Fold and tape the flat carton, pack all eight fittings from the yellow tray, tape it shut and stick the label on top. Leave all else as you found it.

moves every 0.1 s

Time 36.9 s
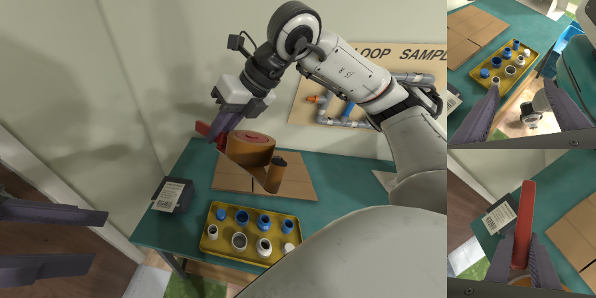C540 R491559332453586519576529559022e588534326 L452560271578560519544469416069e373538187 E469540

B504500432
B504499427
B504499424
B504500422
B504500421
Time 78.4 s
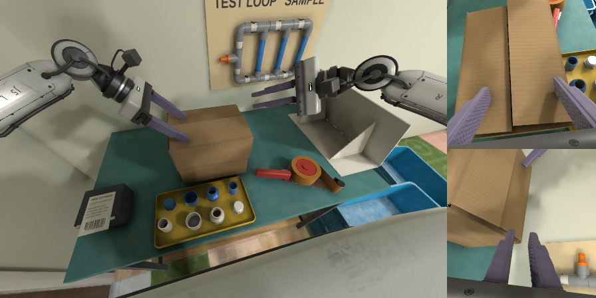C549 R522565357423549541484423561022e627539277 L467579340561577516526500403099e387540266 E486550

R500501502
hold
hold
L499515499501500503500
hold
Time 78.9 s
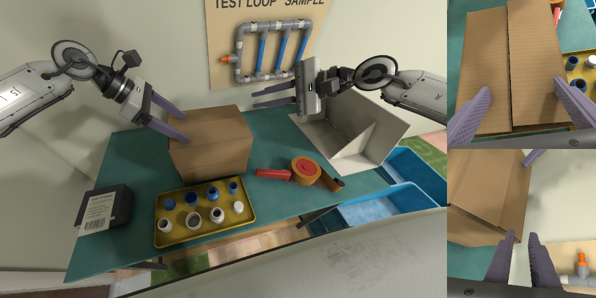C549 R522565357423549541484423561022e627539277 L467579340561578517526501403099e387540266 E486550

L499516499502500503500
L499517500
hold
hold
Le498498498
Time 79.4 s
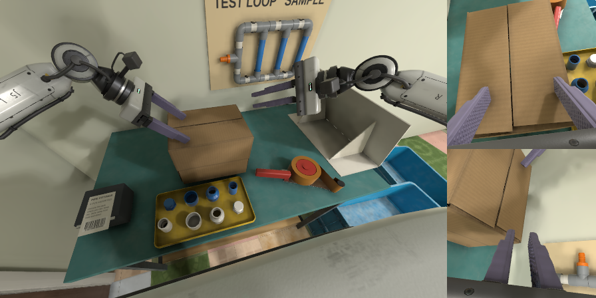C549 R522565357423549541484423561022e627539277 L467580340561577518526502403099e386541265 E486550

Le497489498
Le497485498
Le497483499
Re500501500 Le498480498
Le500479499
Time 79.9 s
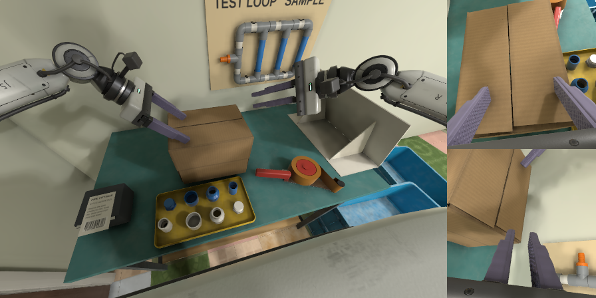C549 R522565357423549541484423561022e627539277 L467580340561577518526502403099e385531265 E486550

Le501480499
Le502483500
hold
hold
hold
hold
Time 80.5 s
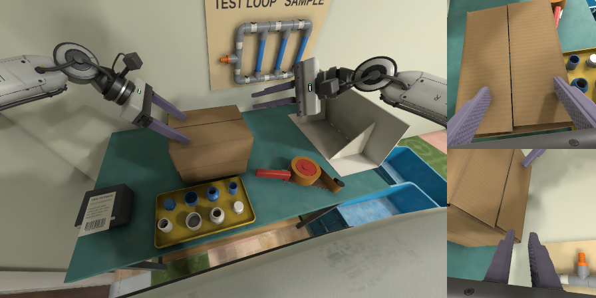C549 R522565357423549541484423561022e627540277 L467580340561577518526502403099e386524265 E486550

R504511487492501499540
R508520472484502497500
R510523466482502497500
R511523466482502497500 L499516499
R512525468481502497500
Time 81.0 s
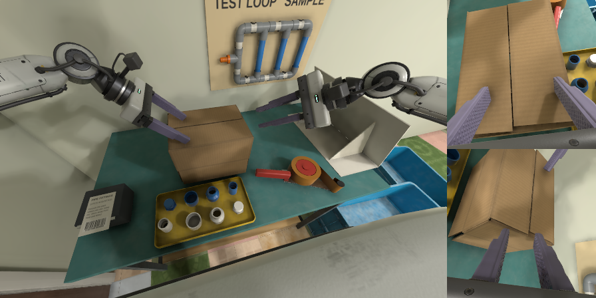C549 R526574343427561530483441579050e630536271 L467580340561577518526502403099e386524265 E486550

R513527471482503497500
R516529475483505496500
R518530479483506496500
R520532484483507496500
R523534487484509496500
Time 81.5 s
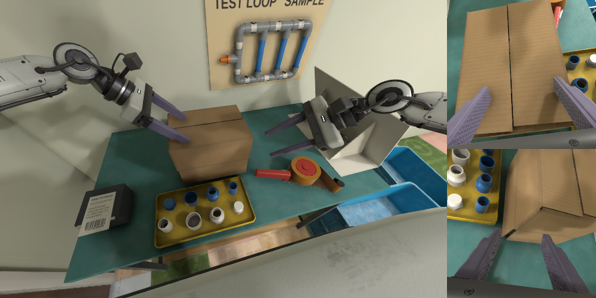C549 R535590329434573515489470595062e632534266 L467580340561577518526502403099e386524265 E486550

R524535491485510495500
R525536493486510495500
R525536493486510495500 L499516500
R524533493487510495500
R515520497492506497500
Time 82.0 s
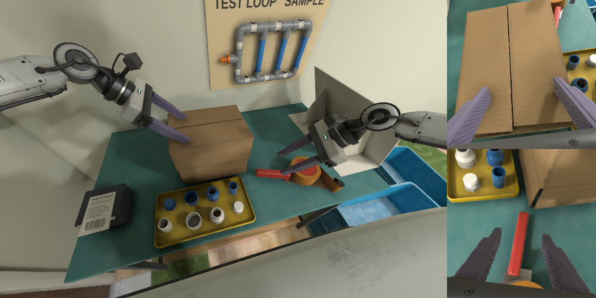C549 R548607325442581507505495600062e633533264 L467580340561577518526502403099e386524265 E486550

hold
R500501501
hold
R500504502
R500518504
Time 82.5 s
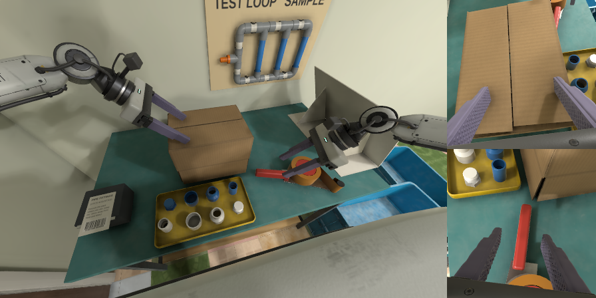C549 R550611324443582506508499600062e633533264 L467580340561577518526502403099e386524265 E486550

R500533504
R499538504
R500535503
R500527503
R500519502
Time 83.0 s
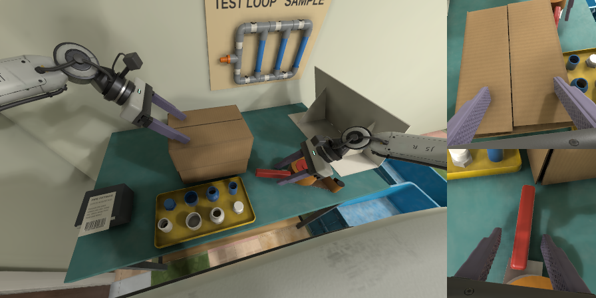C549 R550628325443582505508499600062e631540269 L467580340561577518526502403099e386524265 E486550

R500510501
hold
hold
R500501501499501500460
R500501501499501500460
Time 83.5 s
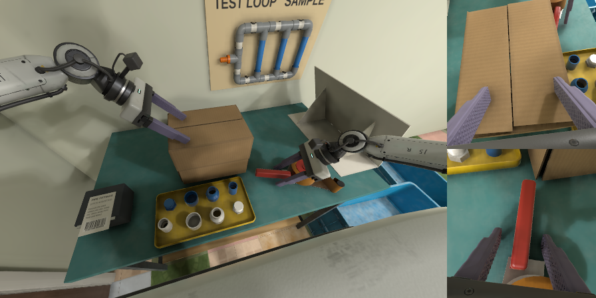C549 R550630326443582506509499600062e630541270 L467580340561577518526502403099e386524265 E486550

R500501501500500500460
R499500501500500500460
R499500501500500500470
hold
hold
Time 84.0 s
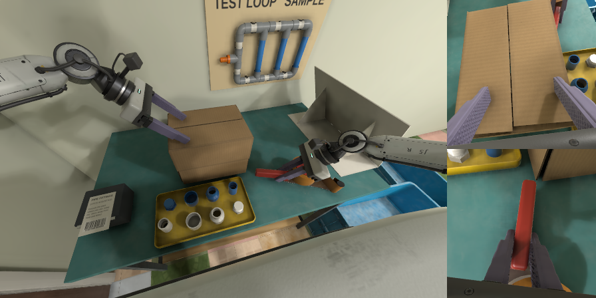C549 R550630325443582506509499600022e630541270 L467580340561577518526502403099e386524265 E486550

R500501502
R500500502
R500493501
R500485500
R501473500
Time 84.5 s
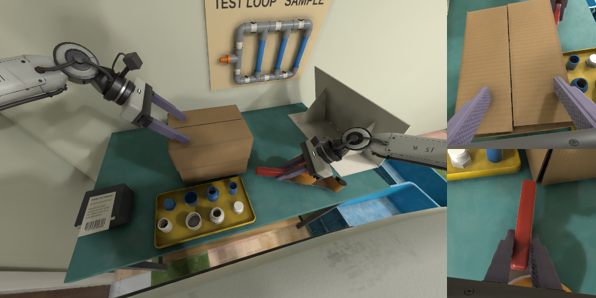C549 R550626325443582506509499600022e631539268 L467580340561577518526502403099e386524265 E486550

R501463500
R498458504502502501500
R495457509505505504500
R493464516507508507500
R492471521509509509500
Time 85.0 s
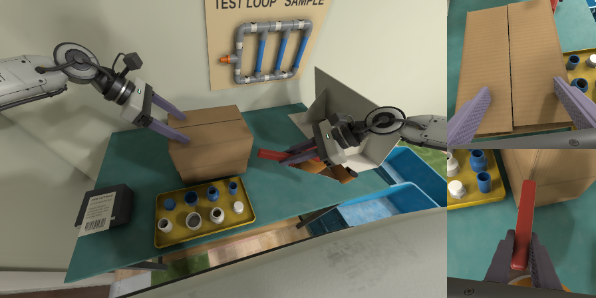C549 R548605330437576518519492598022e633531261 L467580340561577518526502403099e386524265 E486550

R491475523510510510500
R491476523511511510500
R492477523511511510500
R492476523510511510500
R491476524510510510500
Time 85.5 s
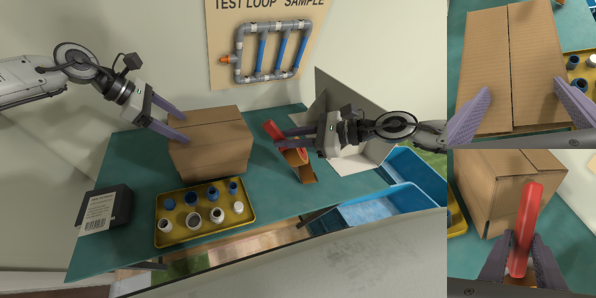C549 R543591342430556544541480589034e634527257 L467580340561577518526502403099e386524265 E486550

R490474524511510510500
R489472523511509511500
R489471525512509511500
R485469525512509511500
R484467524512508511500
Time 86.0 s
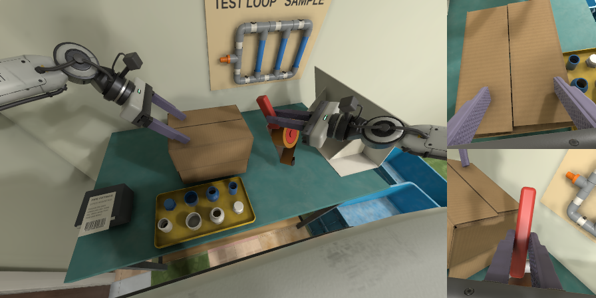C549 R535575354430528565560473576022e633530260 L467580340561577518526502403099e386524265 E486550

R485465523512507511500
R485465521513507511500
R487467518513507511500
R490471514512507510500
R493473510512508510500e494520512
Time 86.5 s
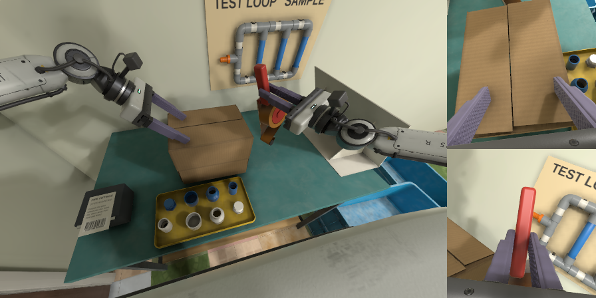C549 R528557364437497577575472560022e631539269 L467580340561577518526502403099e386524265 E486550

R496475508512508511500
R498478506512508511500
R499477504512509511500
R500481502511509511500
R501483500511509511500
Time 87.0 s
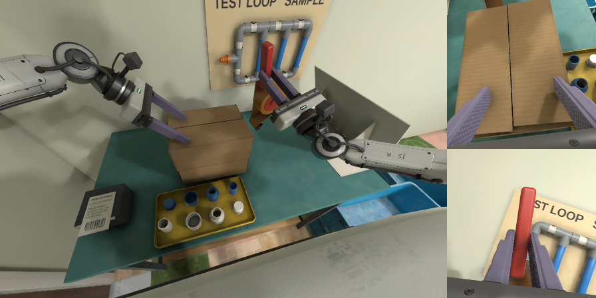C549 R528545365454467583589479541022e625551276 L467580340561577518526502403099e386524265 E486550

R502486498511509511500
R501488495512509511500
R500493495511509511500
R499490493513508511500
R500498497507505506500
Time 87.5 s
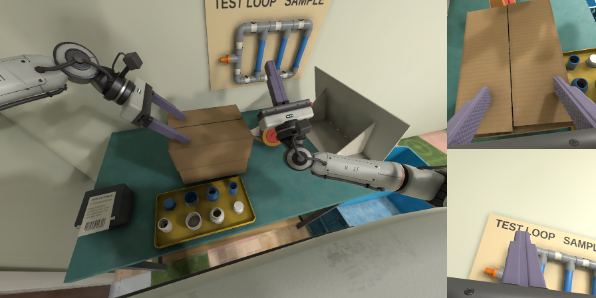C549 R528539362477444580597491522000e615568282 L467580340561577518526502403099e386524265 E486550

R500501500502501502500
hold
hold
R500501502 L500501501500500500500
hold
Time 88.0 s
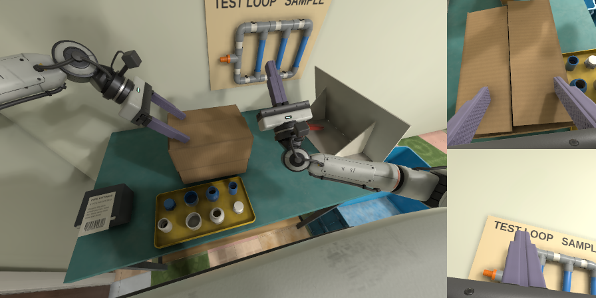C550 R529539362477444579597491522000e614569282 L467579340562577517526500403100e386524264 E486550

hold
hold
hold
R511508511493503501540
R522516520486506502540
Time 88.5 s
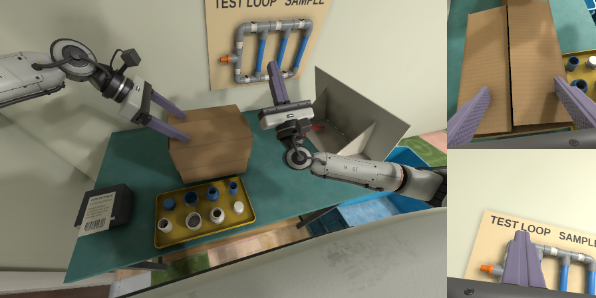C550 R532541365480449584598494519000e615569281 L467579340561577518526501403100e386524264 E486550

R526519523483506502540
R526519524483506502540
R526519523483506502530
R526519522483506502500
R526518519483507503500
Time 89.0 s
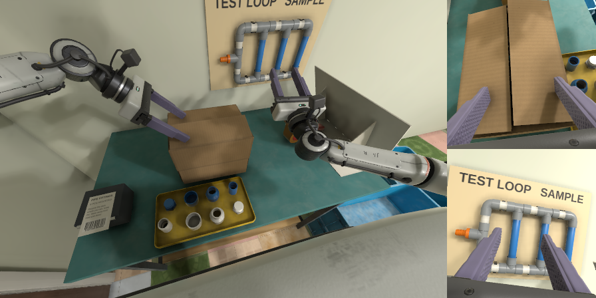C550 R546551377492478597600502509062e619562280 L467579340561577518526502403100e386524264 E486550

R525519516483507503500
R524519512483507502500
R524519509483508502500
R524520505483508503500
R523520501484507503500
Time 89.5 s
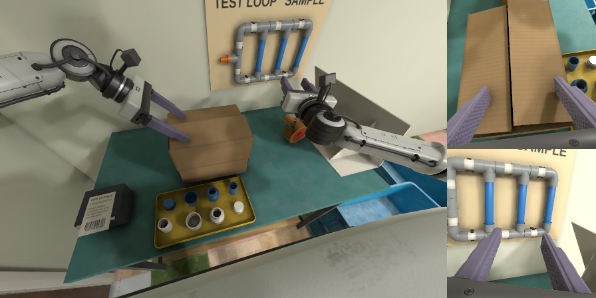C550 R560561382506509599600507493062e622556280 L467579340561577518526502403100e386524264 E486550

R522519497484508503500
R521519494484508502500
R520519491484508502500
R520518488484509503500
R519519485483509503500
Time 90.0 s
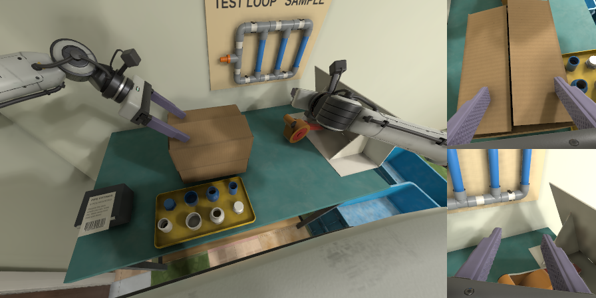C550 R571571377520538590597507476062e623552280 L467579340561577518526502403100e386524264 E486550

R519519484484509502500
R519519483484509502500
R519518483484509503500
R518517482484508503500
R517517483485508502500
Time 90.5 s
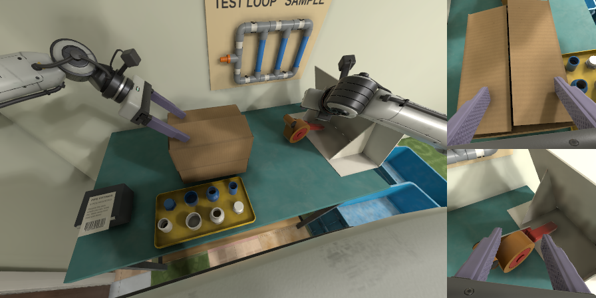C550 R581581367530564571591501460062e624550280 L467579340561577518526502403100e386524264 E486550

R511511490491505501500
R503504497
hold
hold
R501506506497506503530
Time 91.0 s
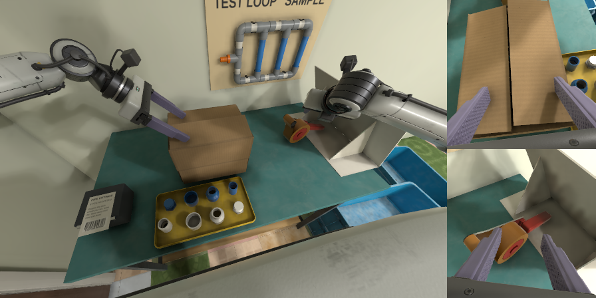C550 R583583365532568566590500456062e624549280 L467579340561577518526502403100e386524264 E486550

R501512511493512507500
R500514513492514508500e481512523
R501513512492514508500
R501513512493514508500
R500513512493514508500
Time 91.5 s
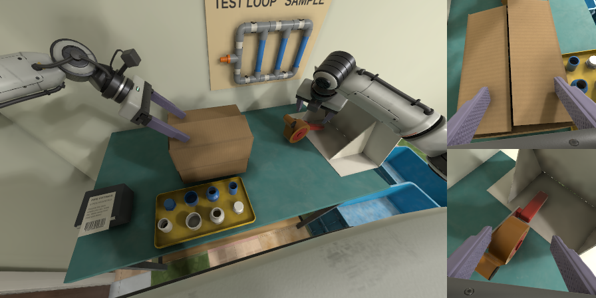C550 R584590372536582545574505433092e614555291 L467579340561577518526502403100e386524264 E486550

R500513511493514508500
R500513511492514508500
R500513512492513507500
R499512512493513507500
R499513511493514508500
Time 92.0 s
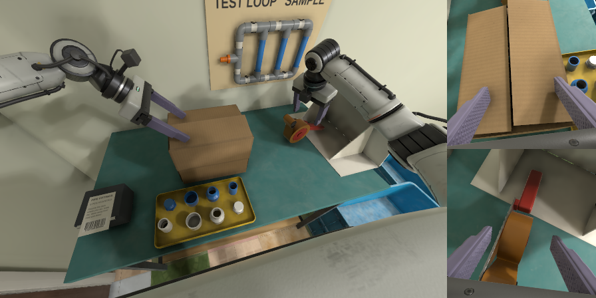C550 R583597377532592523554502416092e602558301 L467579340561577518526502403100e386524264 E486550

R500514511493513508500
R503521511495510506500
R505527509497507503500
R507529506499504501500
R507526505
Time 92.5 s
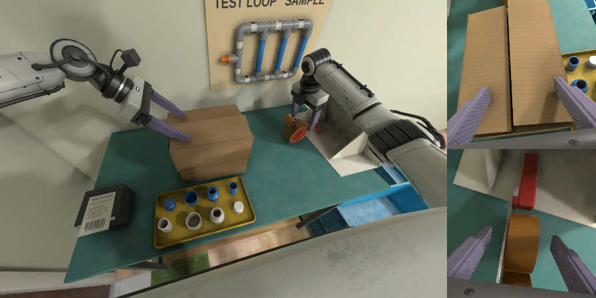C550 R586609382527596511540499408092e594559306 L467579340561577518526502403100e386524264 E486550

R506522504
R504517503
R502510501
hold
R500500501
R500500501500500500460
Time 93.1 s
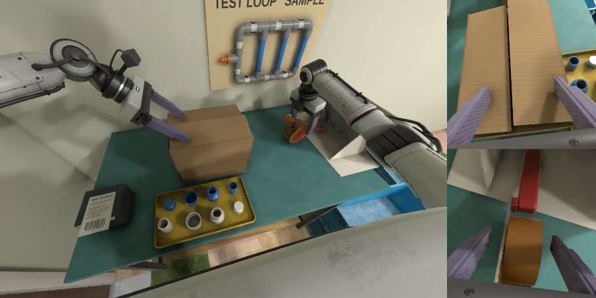C550 R587615382527596512541500409092e594561305 L467579340561577518526502403100e386524264 E486550

R500501501500500500460
R500501501500500500460
R500501500499500500460
R500500500499500500460
R500500501500500500490
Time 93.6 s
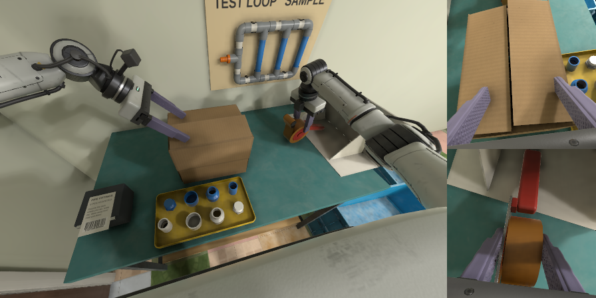C550 R587615383527596511541499409054e594561305 L467579340561577518526502403100e386524264 E486550

R500499501500500501490
R499494500500500500490
R497487500
R491479498500499499500
R485475496500498499500
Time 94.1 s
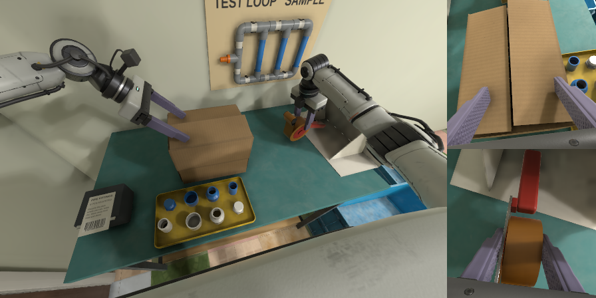C550 R586610382527596512541499409054e594560305 L467579340561577518526502403100e386524264 E486550

R488483497500498499500
hold
hold
hold
hold
R500499500
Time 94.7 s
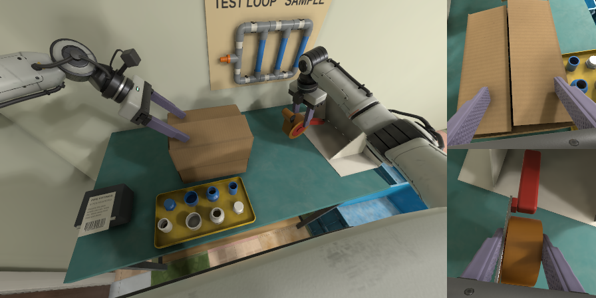C550 R583606381528595512543499410054e593559306 L467579340561577518526502403100e386524264 E486550

R501499496500497497500
R502498490500491493500
R503499485499487490500
R505501484499486489500
R506503484499486489500
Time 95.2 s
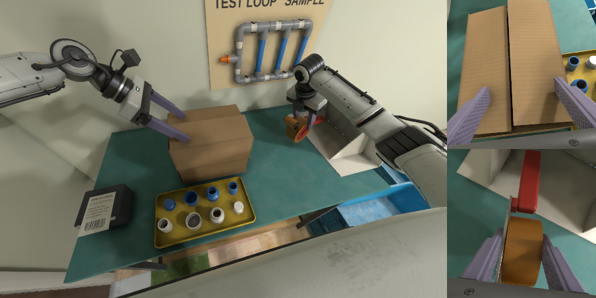C550 R584606375538591518557492418054e599561302 L467579340561577518526502403100e386524264 E486550

R506503484499486489500
R505502485499486489500
R505501487499486489500
R505501488498486489500
R504500490498486490500
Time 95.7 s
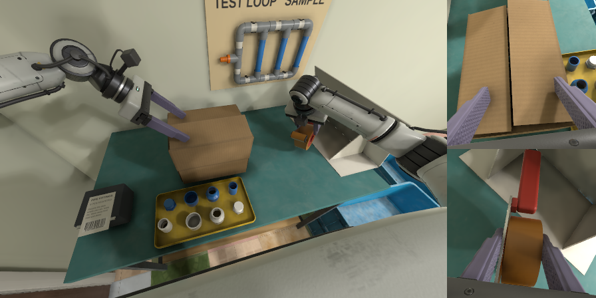C550 R587607367550582529574477437054e607561295 L467579340561577518526502403100e386524264 E486550

R503499491498485490500
R503499492498485490500
R503499493497486490500
R502498494497486490500
R502497496497486490500
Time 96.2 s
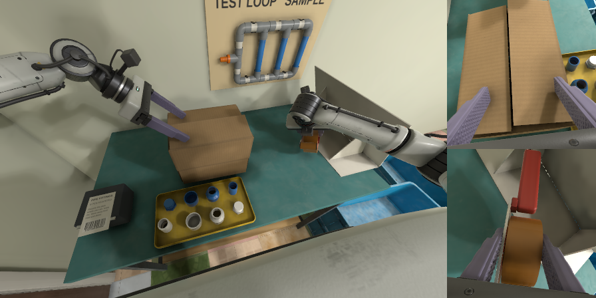C550 R589607363554573541583460461054e613559291 L467579340561577518526502403100e386524264 E486550

R502497497497485490500
R501497498497485490500
R501497497497486490500
R500499497497486489500
R500500498497486489500
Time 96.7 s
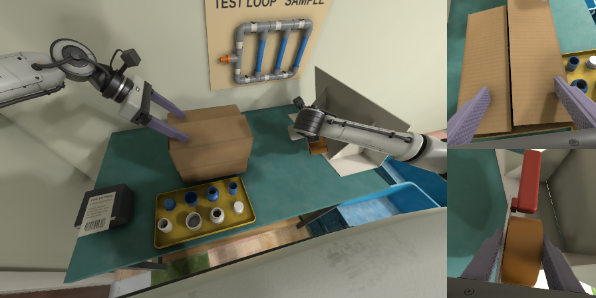C550 R590606361555565553581442487054e617556287 L467579340561577518526502403100e386524264 E486550

R497506499497489487500
R494514499498495485500
R491519500499498485500
R491519501499499486500
R493516501499500488500
